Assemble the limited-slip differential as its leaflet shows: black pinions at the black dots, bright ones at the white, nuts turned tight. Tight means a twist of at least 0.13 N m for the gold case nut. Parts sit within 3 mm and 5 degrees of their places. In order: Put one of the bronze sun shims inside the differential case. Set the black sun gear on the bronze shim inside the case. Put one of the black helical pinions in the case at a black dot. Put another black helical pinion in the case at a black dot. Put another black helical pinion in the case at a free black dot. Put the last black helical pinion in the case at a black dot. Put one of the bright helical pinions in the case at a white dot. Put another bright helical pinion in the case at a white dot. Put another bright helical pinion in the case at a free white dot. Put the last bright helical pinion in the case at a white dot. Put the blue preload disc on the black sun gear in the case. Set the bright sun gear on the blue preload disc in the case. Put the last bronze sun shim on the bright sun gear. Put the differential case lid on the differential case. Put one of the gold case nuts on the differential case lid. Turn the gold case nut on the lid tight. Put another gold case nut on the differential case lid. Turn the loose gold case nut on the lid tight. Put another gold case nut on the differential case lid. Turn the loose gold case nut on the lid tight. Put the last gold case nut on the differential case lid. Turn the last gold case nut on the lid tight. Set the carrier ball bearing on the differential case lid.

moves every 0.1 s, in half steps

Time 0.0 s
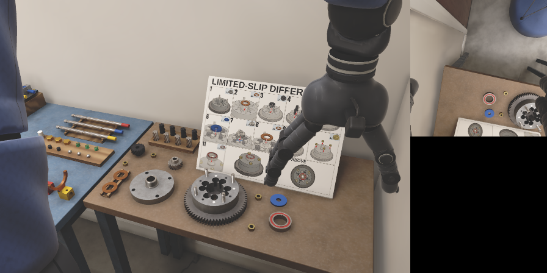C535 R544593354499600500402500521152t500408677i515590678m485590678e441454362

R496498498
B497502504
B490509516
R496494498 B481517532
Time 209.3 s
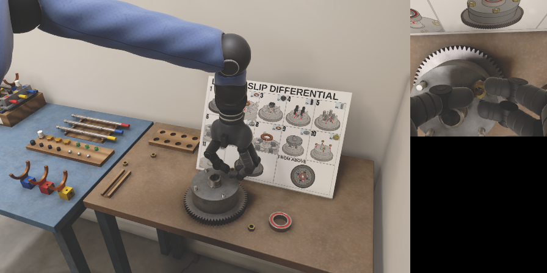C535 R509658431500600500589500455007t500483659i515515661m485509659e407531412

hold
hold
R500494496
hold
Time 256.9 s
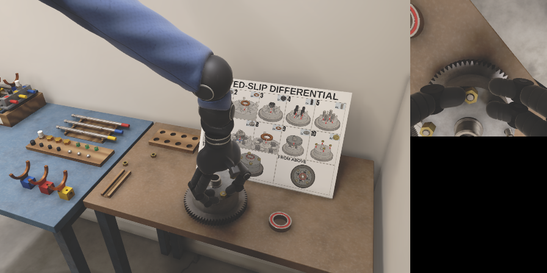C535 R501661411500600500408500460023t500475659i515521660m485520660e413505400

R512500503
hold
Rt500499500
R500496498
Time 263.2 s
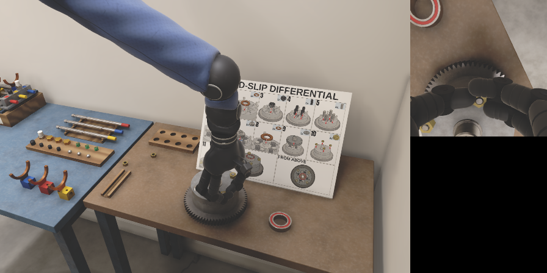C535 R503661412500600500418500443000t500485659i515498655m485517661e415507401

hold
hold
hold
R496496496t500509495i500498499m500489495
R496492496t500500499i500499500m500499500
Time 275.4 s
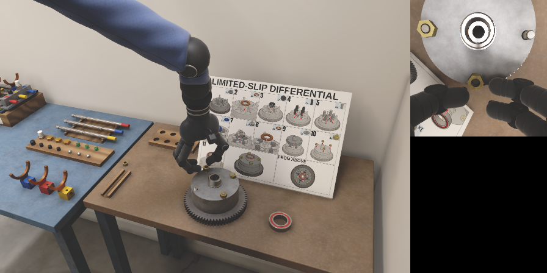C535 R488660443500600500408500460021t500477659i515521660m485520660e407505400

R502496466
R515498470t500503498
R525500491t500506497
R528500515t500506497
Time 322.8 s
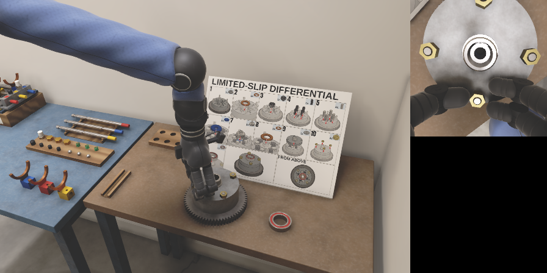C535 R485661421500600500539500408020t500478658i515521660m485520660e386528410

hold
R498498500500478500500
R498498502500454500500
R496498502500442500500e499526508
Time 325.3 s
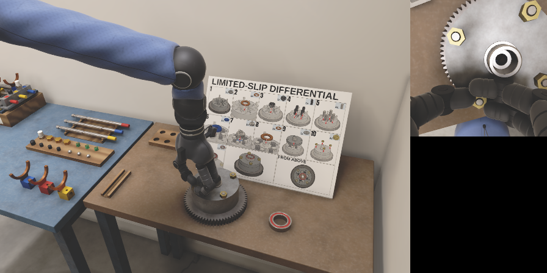C535 R485661422500600500573500432000t500485658i515499654m485517660e384532411

R500498496500504500500t500517489i500496498m500480490
R501498494500508500500
R501498494500514500500
R501500494500518498500
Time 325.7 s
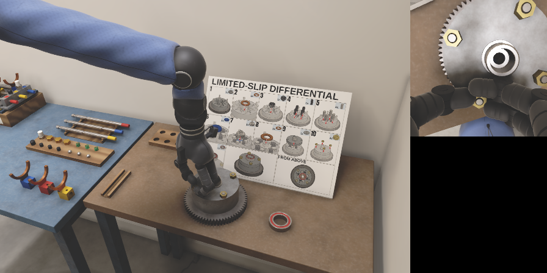C535 R485661422500600500568500427000t500485658i515498654m485517661e384532411

R501500494502520498500
R501500492502522500500e514496500
R501500492500524500500e516490498
R501500492500524500500e514492498
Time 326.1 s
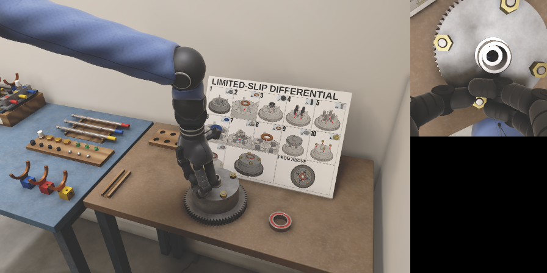C535 R485661422500600500558500419000t500485658i515498654m485517661e385530410

R501500492500520500500e510504503
Re511510505
hold
hold
R499496494t500509495i500498499m500489495
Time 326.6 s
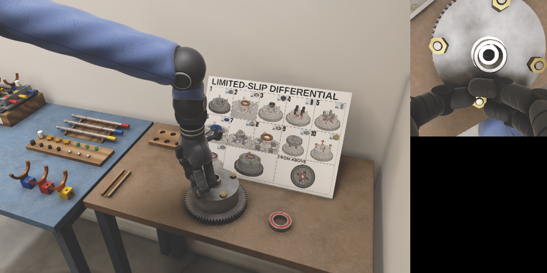C535 R485661422500600500552500414000t500485659i515498654m485517661e386529410

R499492494t500500499i500499500m500499500
R499488494t500498500i500502500m500501500
R499480494t500497500i500503500m500503500
R500462496t500496500i500505500m500505500
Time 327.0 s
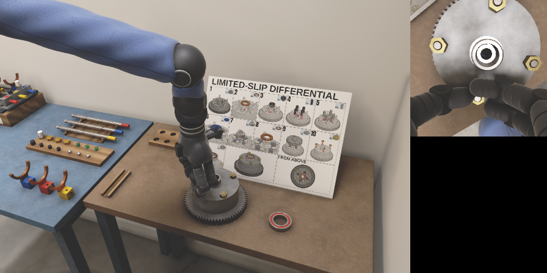C535 R485658421500600500551500414004t500482659i515500655m485518661e385528410

R500448496t500493500i500514502m500508500
R498448498t500495500i500518504m500506500
R498462498i500516504m500501499
R500480498i500511503
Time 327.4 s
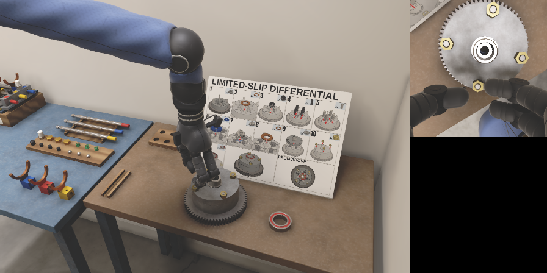C535 R485650421500600500551500414021t500477659i515517658m485523661e384523407

R500492498i500506502
hold
Rm500499500
Ri500501501
Rt500492507i500508508m500507507
Rt500474517i500529518m500529518
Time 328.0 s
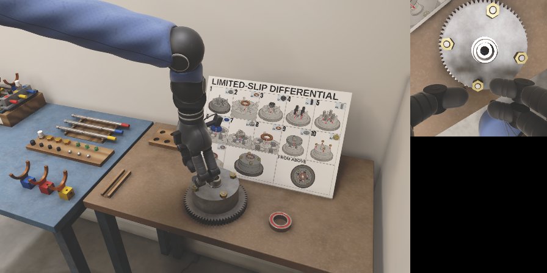C535 R485650421500600500551500414025t500475660i515523662m485523662e384522407

Rt500448519i500547519m500547519
Rt500443511i500555511m500554511
Rt500461502m500538502
Rt500478497
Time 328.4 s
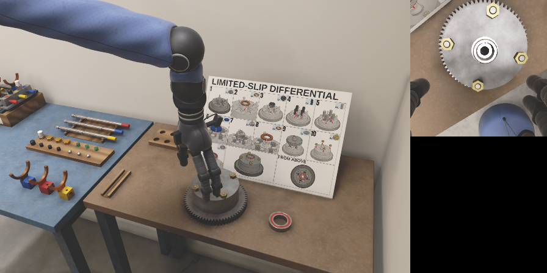C535 R485650421500600500551500414139t500417679i515579680m485579680e384522407

Rt500491498i500511498m500512498
hold
R500494498t500504500i500498499m500498499
R502492496t500512500i500489500m500489500
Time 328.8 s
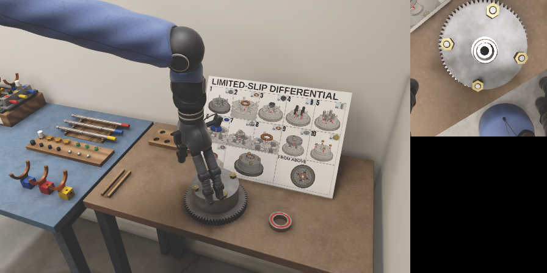C535 R485649421500600500551500414152t500409677i515589679m485589679e384522407

R506488495
R517486492t500510499i500490499m500490499e524494501
R531488488t500507499i500490499m500490499e537498504
R544492483500498500500t500507499i500490499m500489499e549502507
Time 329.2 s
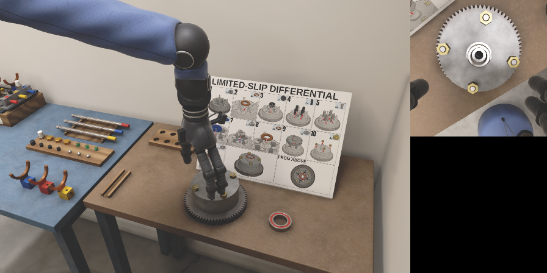C535 R489647420500600500551500414128t500423677i515574678m485574678e387520407

R554496478t500506500i500489500m500488500
R566496477t500507500i500488500m500488500
R574498474t500507500i500488500m500487500
R577500471t500508500i500488500m500488500
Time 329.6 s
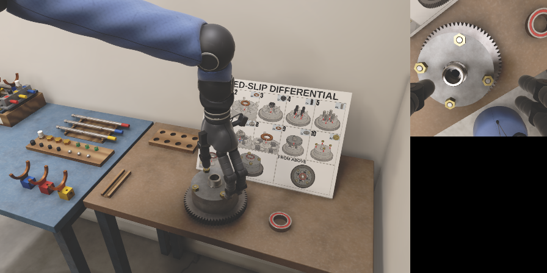C535 R502647416500600500552500414106t500431677i515560678m485559678e400521408

R577502471500498500500t500508500i500488500m500488500
R579502473t500509500i500488500m500488500e585512501
R579502473t500509500i500489500m500495500
R577504471t500510500i500495500m500495500
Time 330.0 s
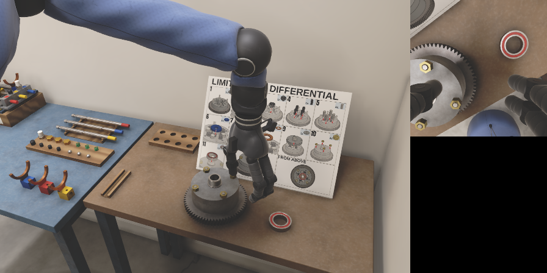C535 R519649411499600500552500415082t500441677i515546678m485546678e416523408

R575510471502498498500t500510500i500496500m500496500
R570524474t500511500
R562538479t500503500i500496500m500497500
R544548483t500511499i500489499m500489499
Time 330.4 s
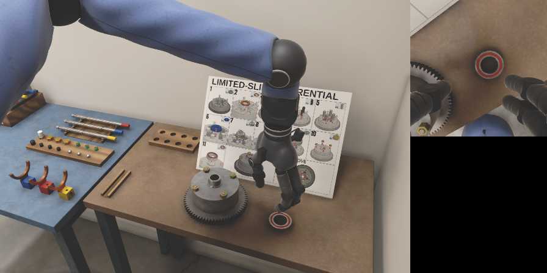C535 R534654406500600500553500415068t500453677i515542678m485543678e431528408

R527552489500498498500t500502500i500499500m500499500
R513546492t500512498i500494499m500493499e529538505
R506538495t500499500i500506500m500505500
R500526496502500500500
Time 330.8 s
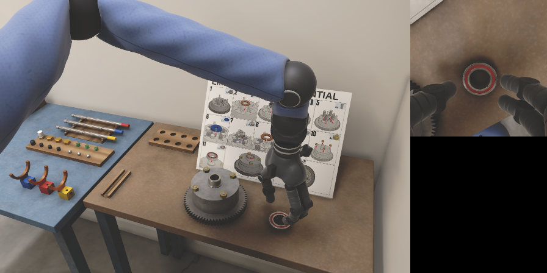C535 R539665404500600500554500416054t500461676i515537678m485538677e437535409

R500516496t500495501m500505501
R500504498
hold
hold
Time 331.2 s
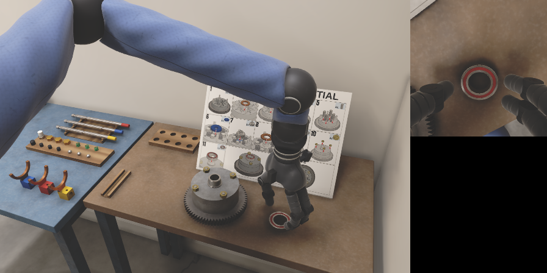C535 R539667404500600500554500416064t500456676i515542678m485543678e438537409

hold
R498514498
R498530498
R498534498
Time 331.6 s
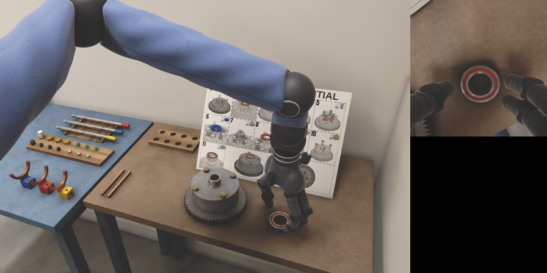C535 R539669404500600500554500416064t500456676i515542678m485543678e438539410

R498526498
R498512496
hold
hold
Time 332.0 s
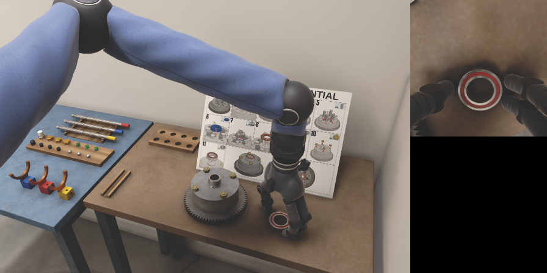C535 R539674404500600500554500416064t500456676i515542678m485543678e439542410

hold
Rt500504500i500496500m500496500
Rt500505500i500495500m500495500
Rt500505500m500495500
Rt500505500i500495500m500495500
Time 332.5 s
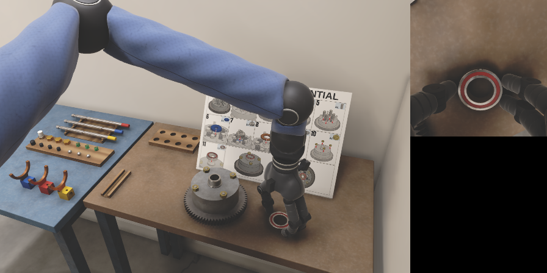C535 R539674404500600500554500416057t500459677i515539678m485539678e439542410

Rt500505500i500496500m500495500
Rt500505500i500501500m500499500
Rt500505499i500497500m500496499
Rt500510498i500492499m500492498
Rt500514496i500487498m500487497
hold
Rt500515496i500488497m500487497
R500488498
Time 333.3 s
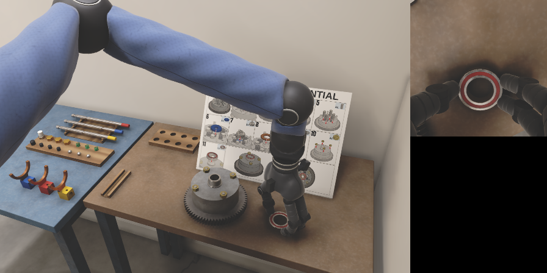C535 R539675404500600500554500416050t500464676i515537678m485536678e438542410

R498476498500498500500
R492454501500488500500
R483438506500480500500
R458424519500472500500e456466501
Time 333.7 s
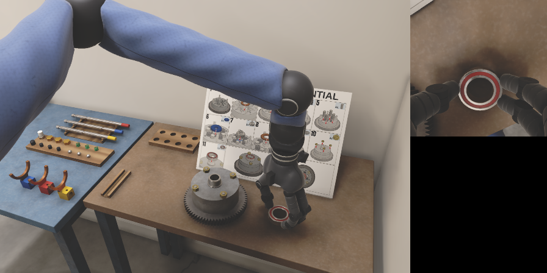C535 R537667405500600500560500420050t500464676i515536678m485536678e435538410

R429420534500466500500e430464504
R409428546500464500500e408472508
R397442552498466500500e404478507
R393450554498468500500
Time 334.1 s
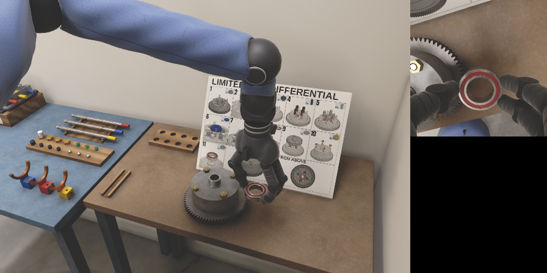C535 R520653414500600500578500437050t500464676i515536678m485536678e416530411

R395454552500470500500e407476496
R407460547500474502500e430456486
R420470539500476502500e450454482
R447484526500478500500e469480491
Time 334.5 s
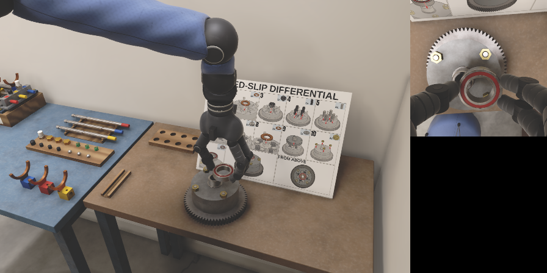C535 R501646424500600500589500454050t500464676i515536678m485536678e398522408

R466498516500480502500
R487502506500488502500
hold
hold
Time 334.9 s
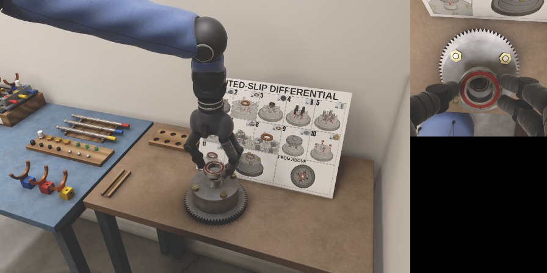C535 R496647427500600500593500463050t500464676i515536678m485536678e394522408

hold
hold
hold
R498504496500500498500
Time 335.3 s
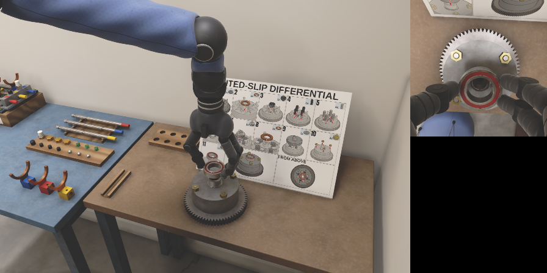C535 R496646427500600500593501463050t500464676i515536678m485536678e394522408

R495512494
R496516496
R498514496
hold
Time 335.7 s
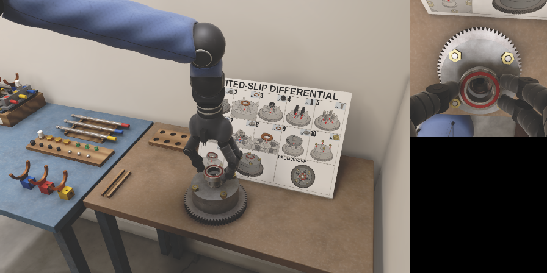C535 R496650427500600500593500463050t500464676i515536678m485536678e394524409

hold
hold
hold
R500496498
R500502498
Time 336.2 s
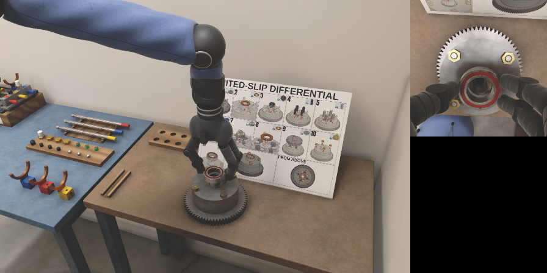C535 R496650426500600500593500462050t500464676i515536678m485536678e394525409

R498506498
R498506498
R498506498
R498506498
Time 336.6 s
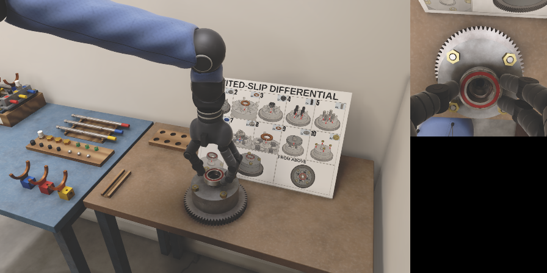C535 R496653426500600500593500462050t500464676i515536678m485536678e394526410

R500506498
R500506498
R498506498
R498506498
